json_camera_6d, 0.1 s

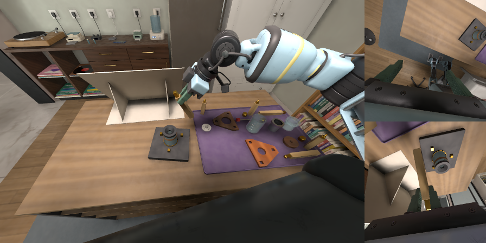R -3 -85 453, -54 48 69, -5 80 -59, 19. L -343 43 121, 0 65 76, 97 -20 17, 110. Base. Camera 503, 0 -65 -76
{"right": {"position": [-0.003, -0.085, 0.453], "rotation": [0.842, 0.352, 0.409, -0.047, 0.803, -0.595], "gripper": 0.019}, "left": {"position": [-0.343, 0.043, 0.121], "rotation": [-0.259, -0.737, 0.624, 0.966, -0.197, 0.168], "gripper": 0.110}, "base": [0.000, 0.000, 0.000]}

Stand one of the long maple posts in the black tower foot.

{"right": {"position": [-0.033, -0.086, 0.438], "rotation": [0.742, 0.446, 0.501, -0.065, 0.791, -0.609], "gripper": 0.000}, "left": {"position": [-0.343, 0.043, 0.121], "rotation": [-0.259, -0.737, 0.624, 0.966, -0.197, 0.168], "gripper": 0.110}, "base": [0.000, 0.000, 0.000]}
